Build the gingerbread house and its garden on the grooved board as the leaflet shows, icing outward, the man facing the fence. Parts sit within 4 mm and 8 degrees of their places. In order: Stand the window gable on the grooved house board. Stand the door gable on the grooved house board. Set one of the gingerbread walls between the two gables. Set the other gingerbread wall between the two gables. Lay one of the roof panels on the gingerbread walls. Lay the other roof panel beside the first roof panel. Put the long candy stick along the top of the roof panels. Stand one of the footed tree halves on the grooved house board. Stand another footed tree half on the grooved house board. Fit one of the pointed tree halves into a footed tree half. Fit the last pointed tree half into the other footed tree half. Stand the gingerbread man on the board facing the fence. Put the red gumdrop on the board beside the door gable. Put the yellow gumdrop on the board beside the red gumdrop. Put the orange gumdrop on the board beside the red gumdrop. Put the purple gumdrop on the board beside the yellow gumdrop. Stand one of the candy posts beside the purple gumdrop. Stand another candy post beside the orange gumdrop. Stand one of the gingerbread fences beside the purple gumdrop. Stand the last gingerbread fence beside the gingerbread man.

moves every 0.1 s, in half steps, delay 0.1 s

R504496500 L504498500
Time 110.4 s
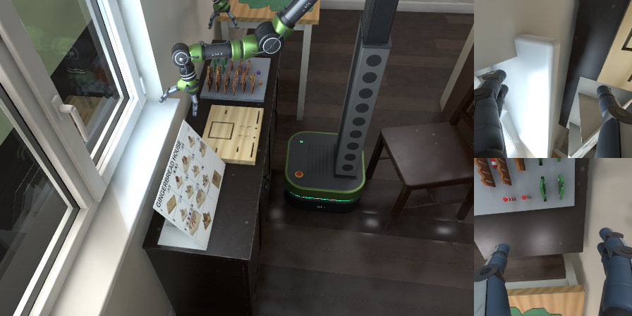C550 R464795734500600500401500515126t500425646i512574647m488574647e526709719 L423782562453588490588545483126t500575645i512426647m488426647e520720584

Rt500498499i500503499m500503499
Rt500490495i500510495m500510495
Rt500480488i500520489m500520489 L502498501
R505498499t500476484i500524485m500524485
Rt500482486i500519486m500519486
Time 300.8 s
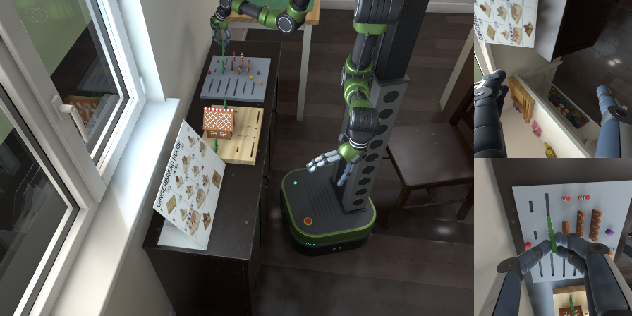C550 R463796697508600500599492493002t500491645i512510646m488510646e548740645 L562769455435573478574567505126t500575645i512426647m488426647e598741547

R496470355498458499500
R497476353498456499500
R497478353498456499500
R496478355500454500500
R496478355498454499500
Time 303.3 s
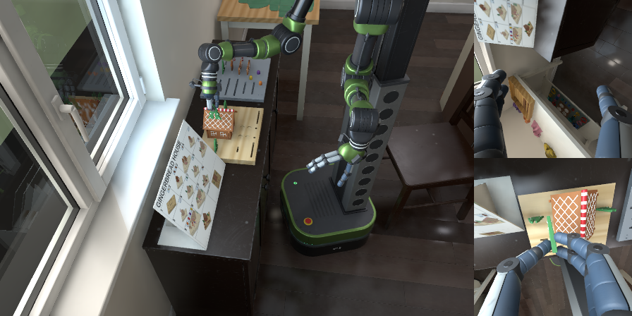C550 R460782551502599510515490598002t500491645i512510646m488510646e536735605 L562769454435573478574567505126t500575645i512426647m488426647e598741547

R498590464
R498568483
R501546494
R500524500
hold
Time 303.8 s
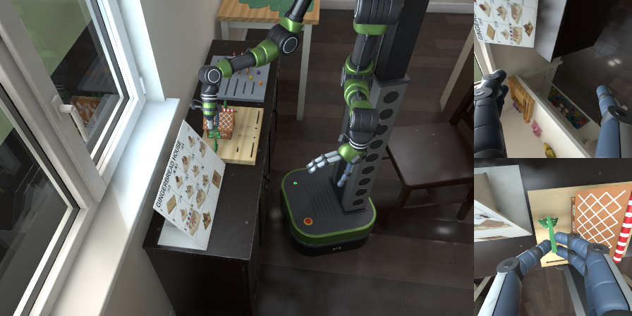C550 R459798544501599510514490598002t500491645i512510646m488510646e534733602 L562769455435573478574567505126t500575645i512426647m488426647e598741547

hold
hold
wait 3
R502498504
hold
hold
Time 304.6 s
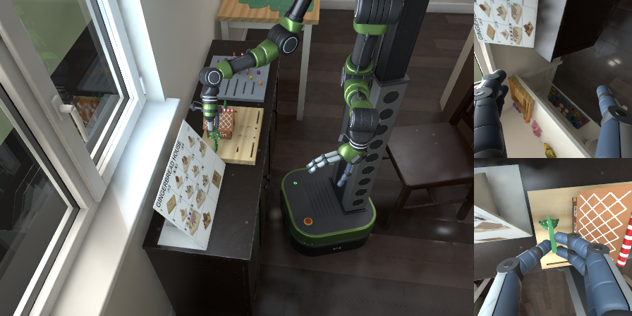C550 R459799545501600510514490599002t500491645i512510646m488510646e534733602 L562769455435573478574567505126t500575645i512426647m488426647e598741547

R503498502
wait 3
R499504502499502497500
R496508502500504496500
R496514502
R497520501
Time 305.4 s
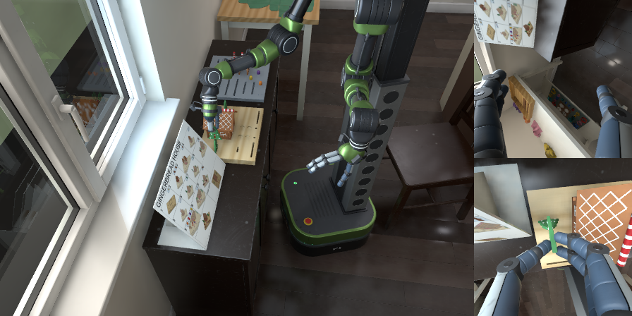C550 R459799545503599510515490598002t500491645i512510646m488510646e533732602 L562769455435573478574567505126t500575645i512426647m488426647e598741547

R500526500
R502532501
R503532502
R503530502
R502522501
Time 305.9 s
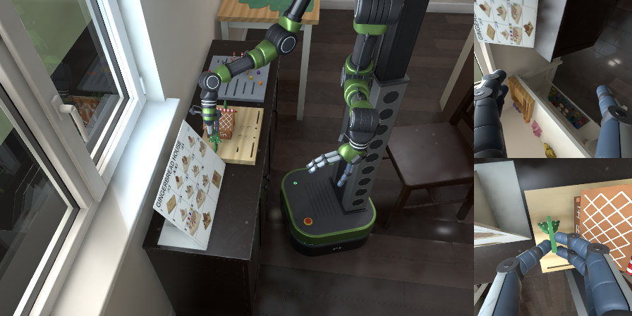C550 R459805545503599510516490598002t500491645i512510646m488510646e532732601 L562769455435573478574567505126t500575645i512426647m488426647e598741547

R500514500
hold
hold
hold
R502502501
R502504501502500501500
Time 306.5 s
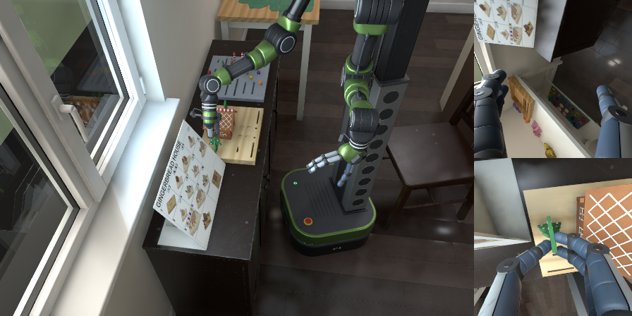C550 R459808544503599510516490598002t500491645i512510646m488510646e531731601 L562769455435573479574567505126t500575645i512426647m488426647e598741547

R502506501
R502506501
R502506504
R502506504
R502506504
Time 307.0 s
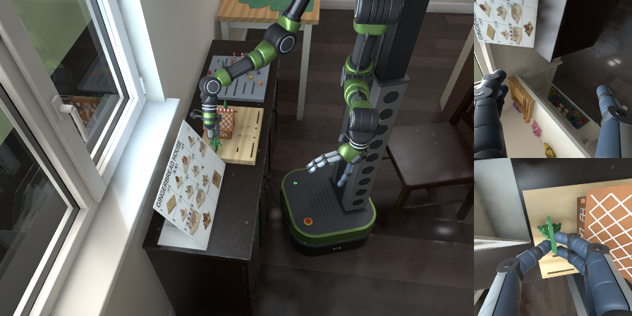C550 R459810545503599511516489598002t500491645i512510646m488510646e531731600 L562769455435573479574567505126t500575645i512426647m488426647e598741547

hold
R502500501
hold
hold
R502508501
R502516501
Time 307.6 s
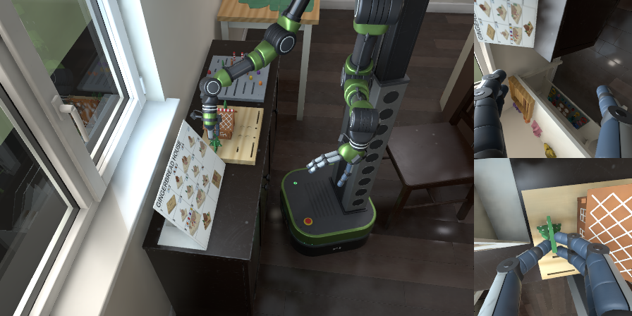C550 R459810545503599511516489598002t500491645i512510646m488510646e531731600 L562769455435573478574567505126t500575645i512426647m488426647e598741547

R502520501
R502518501t500505498i500495498m500494498
R502512501t500502499i500498499m500498499
Rt500499500i500501500m500501500
Rt500498500i500502500m500502500
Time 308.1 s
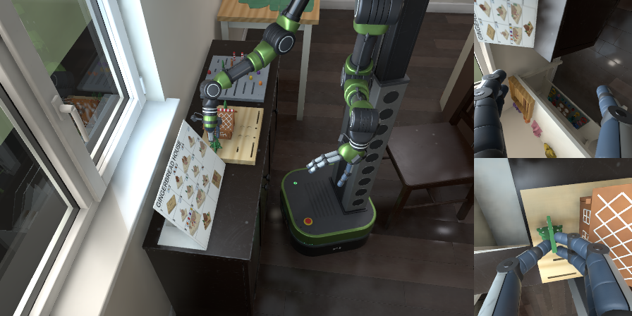C550 R459814544503599511516489598003t500490645i512511646m488510647e530730600 L562769455435573478574567505126t500575645i512426647m488426647e598741547

Rt500497500i500503500m500503500
Rt500495500i500504500m500504500
Rt500493500i500504500m500504500
Rt500495500
hold
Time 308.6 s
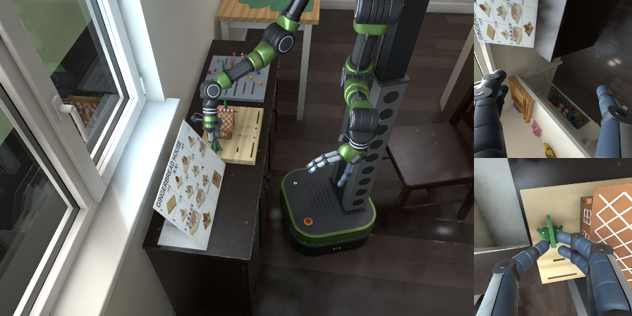C550 R459814545503599511516489598014t500484645i512515646m488515647e530730599 L562769455435573479574567505126t500575645i512426647m488426647e598741547

hold
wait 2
R501478503
R501458503
R501438503
R505428507
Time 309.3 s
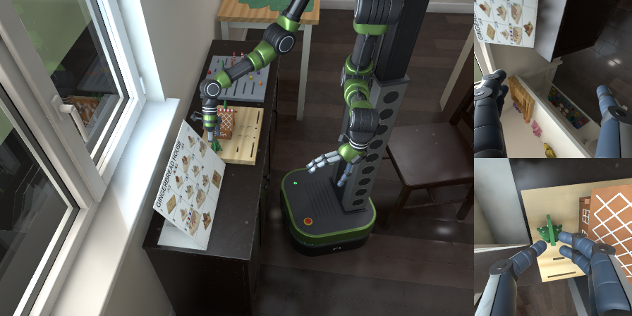C550 R458810545503599510516489598017t500482645i512516646m488516647e531731601 L562769454435573479574567505126t500575645i512426647m488426647e598741547

R507416525
R509410549501502498500
R512416583501510498500
R512428611501518498500
R512458632500530500500
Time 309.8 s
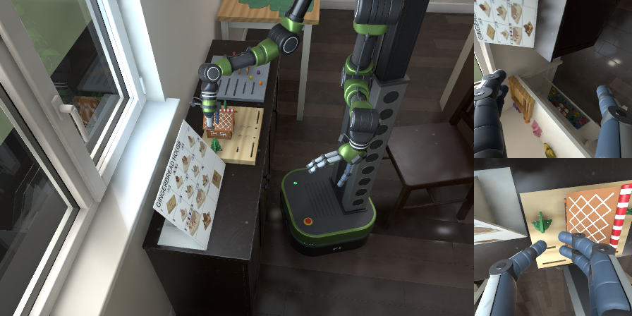C550 R459794553503599510518489598017t500482645i512516646m488516647e538736608 L562769454435573479574567505126t500575645i512426647m488426647e598741547

R508484641500538500500
R507508647500544500500
R507516647502546501500
R507520647502548501500
R505520646502548501500
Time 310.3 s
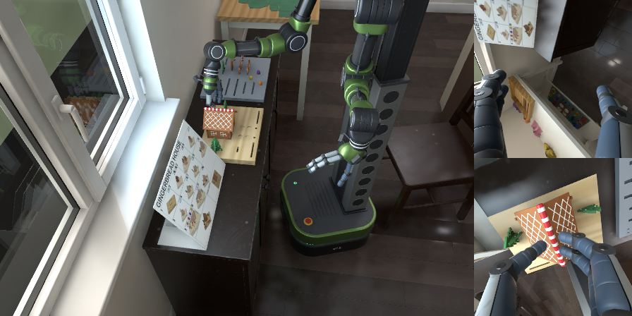C550 R460792582506599508545490589017t500482645i512516646m488516647e548742620 L562769455435573478574567505126t500575645i512426647m488426647e598741547

R507522647500548500500
R507522647502548501500
R507522647502548501500
R508522646503548499500
R505520646502548501500
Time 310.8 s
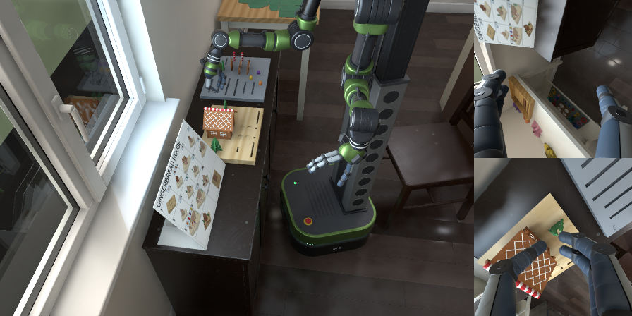C550 R461796612508599506572490569017t500482645i512516646m488516647e556744626 L562769455435573478574567505126t500575645i512426647m488426647e598741547

R506520645502546501500
R505520646502548501500
R508520646502548501500
R507520647502548501500
R508520646502546501500
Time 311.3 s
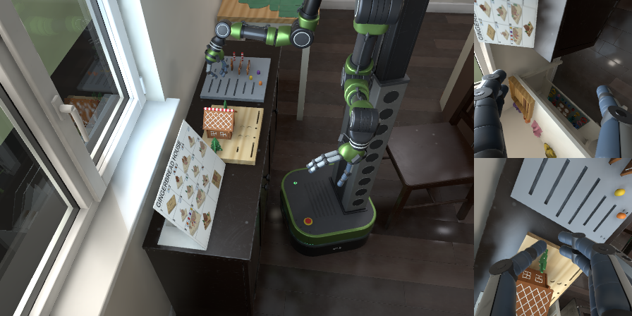C550 R461800639509600503589490544017t500482645i512516646m488516647e557744630 L562769455435573478574567505126t500575645i512426647m488426647e598741547

R505520646502546501500
R506522645502548501500
R505520646502548501500
R507520643503546499500
R508518634503542499500
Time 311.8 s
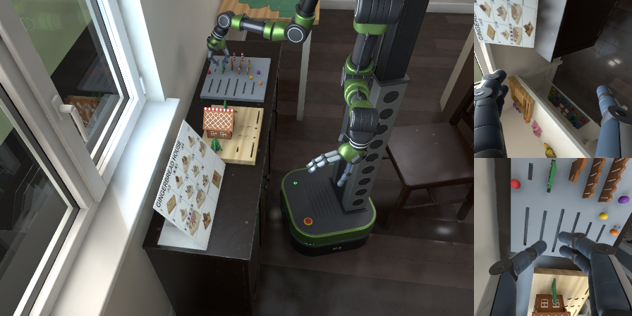C550 R462806672510600499599490508017t500482645i512516646m488516647e551742638 L562769455435573478574567505126t500575645i512426647m488426647e598741547

R506520617503538499500
R505524584502528501500
R502526552502518501500
R503520523
hold
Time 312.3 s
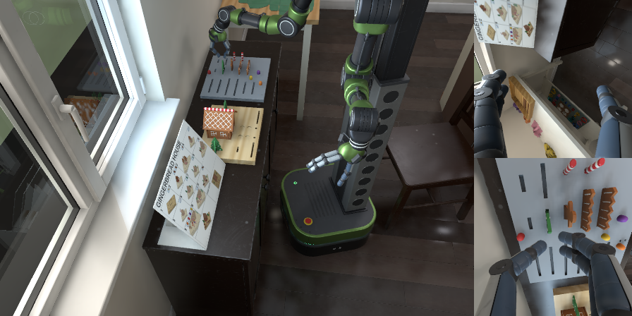C550 R462811692510599498599490486017t500482645i512516646m488516647e546740645 L562769455435573478574567505126t500575645i512426647m488426647e598741547

hold
R503498499502500501500
hold
hold
hold
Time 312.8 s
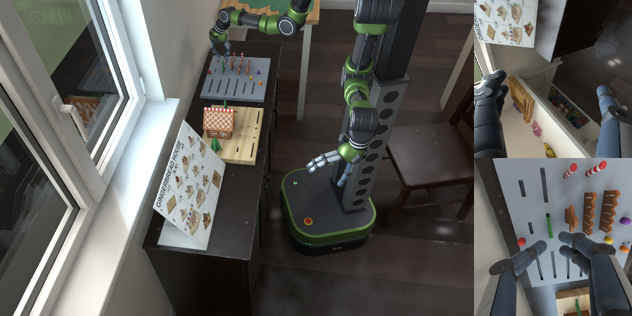C550 R462812692509600499598490485017t500482645i512516646m488516647e546740645 L562769455435573478574567505126t500575645i512426647m488426647e598741547

hold
R502498497
hold
hold
R501498498
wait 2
R501514498
R501532498
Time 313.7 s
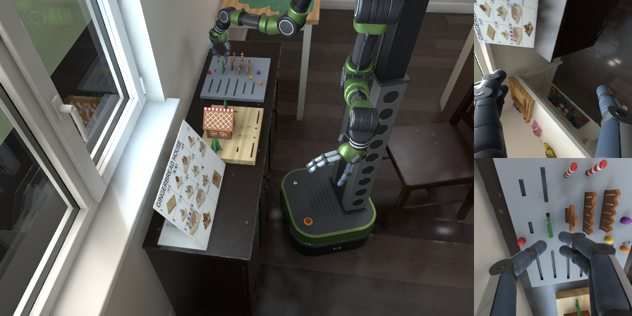C550 R462812692509600499598490485017t500482645i512516646m488516647e546740645 L562769455435573478574567505126t500575645i512426647m488426647e598741547

R502548497
R501552498
R503544499
R503534499
hold
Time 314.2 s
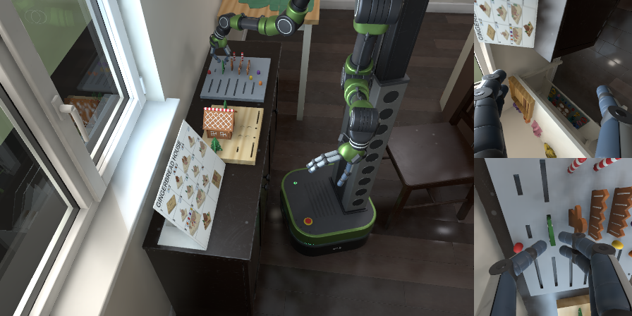C550 R462821692510600498598490485017t500482645i512516646m488516647e544739646 L562769455435573478574567505126t500575645i512426647m488426647e598741547

R503508499501500503500
hold
Rt500503500i500496500m500496500
Rt500504500i500495500m500495500
Rt500504500m500495500
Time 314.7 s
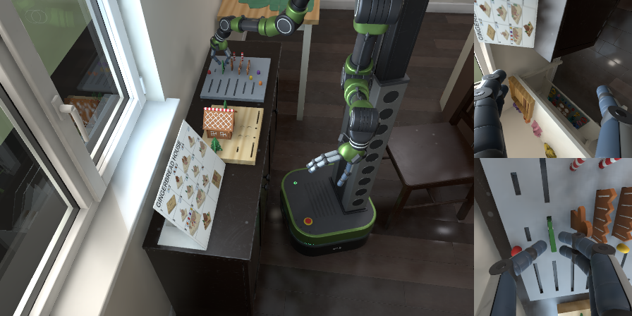C550 R462823692509600499599491485015t500483645i512516646m488516647e544739646 L562769455435573478574567505126t500575645i512426647m488426647e598741547

Rt500504500i500495500m500495500
Rt500504500i500495500m500495500
Rt500504500i500495500m500495500
Rt500501500i500499500m500499500
Rt500503498i500498498m500497498
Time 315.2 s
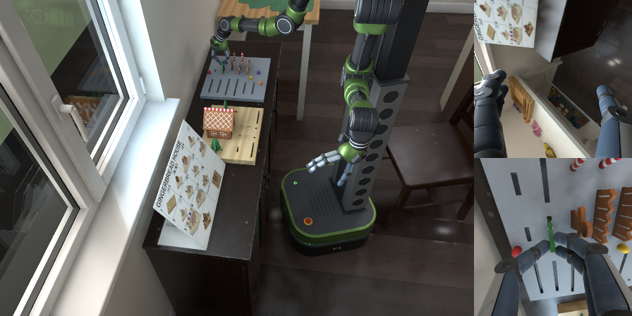C550 R462823692509600499599491485004t500488646i512509647m488509647e544739646 L562769455435573478574567505126t500575645i512426647m488426647e598741547

Rt500506497i500495497m500495497
Rt500509496i500494497m500493497
Rt500508497
hold
Ri500494498
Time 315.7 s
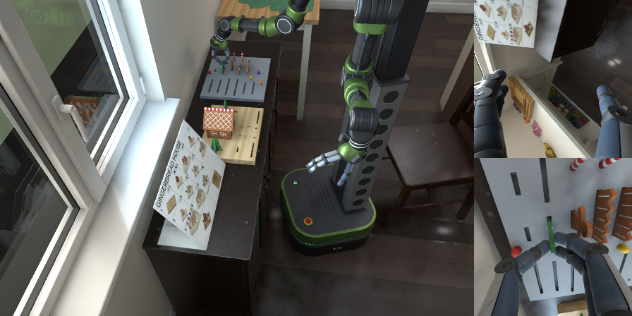C550 R462823692509600499599491485002t500489645i512509646m488508646e544739646 L562769455435573478574567505126t500575645i512426647m488426647e598741547

Rt500507497
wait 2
R501478498
R501458494500496500500
R503444467500482500500
R506442434500466500500
R508448398500448500500
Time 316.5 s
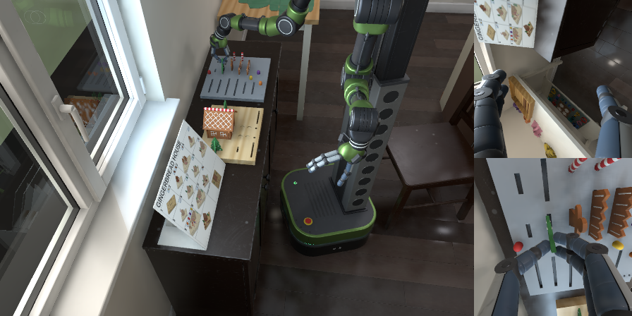C550 R462817689509600499599491490002t500489645i512509646m488508646e547740643 L562769455435573478574567505126t500575645i512426647m488426647e598741547

R509454373500434500500
R509460360500428500500
R510462355498424499500
R510462355498424499500
R510462355498422499500
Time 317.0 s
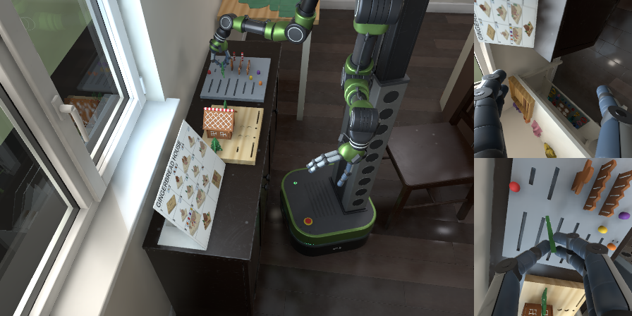C550 R464808663508600504593491536002t500489645i512508646m488508646e556744634 L562769455435573478574567505126t500575645i512426647m488426647e598741547

R510462355498422499500
R511462354498422499500
R511462354498424499500
R511462354498424499500
R510464355498424499500
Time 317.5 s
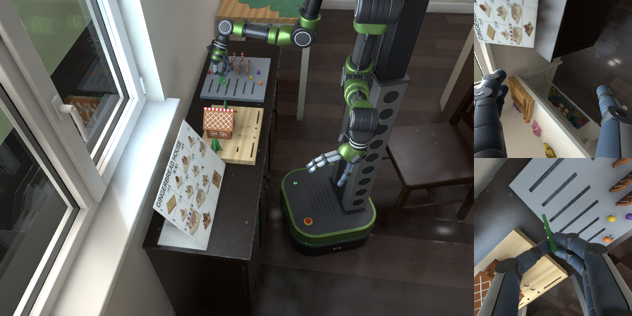C550 R466800634505600508561490579001t500490644i512508646m488508646e559744629 L562769455435573478574567505126t500575645i512426647m488426647e598741547

R508466362498426499500
R508478378498436499500
R508494403498448499500
R506510439498468499500
R504518470
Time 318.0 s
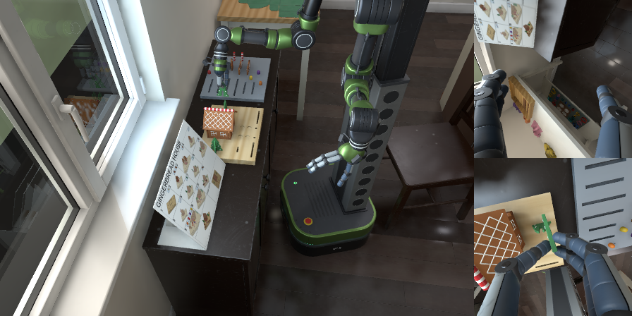C550 R468796609502599510519490598001t500490644i512508646m488508646e556744626 L562769455435573478574567505126t500575645i512426647m488426647e598741547

R502516489t500504499i500497499m500495498
R501510498497498501500
hold
hold
hold
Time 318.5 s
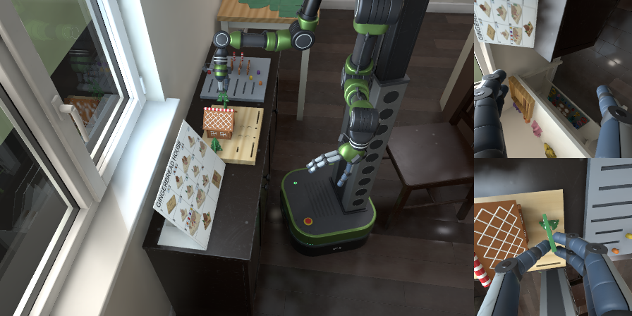C550 R468798606501600509515491599002t500489645i512508646m488508646e556744626 L562769455435573478574567505126t500575645i512426647m488426647e598741547

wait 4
R503498502
hold
hold
hold
R502500501508510498500
R502502501515520495500
R500504500515520495500
